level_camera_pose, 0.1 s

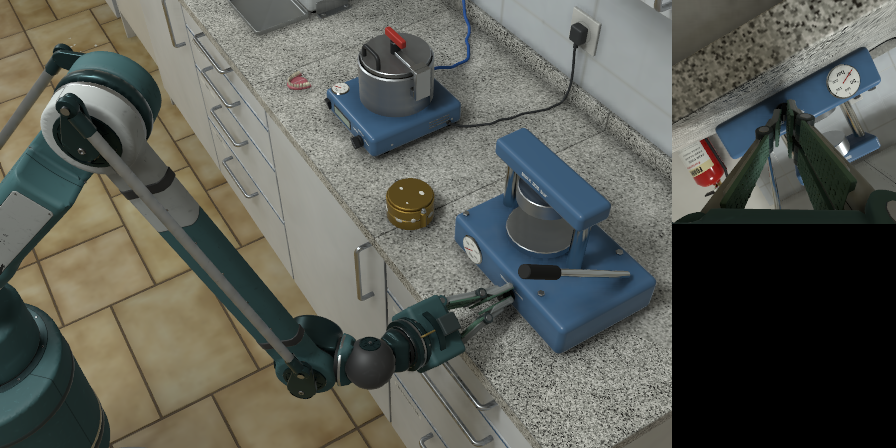R 215 1214 900, 78 25 57, -41 -49 77, 9. Camera 2174, -5 74 67, 100 7 0
R554803475578525557459451577009

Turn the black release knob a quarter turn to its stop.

R554803475580526555455464582000
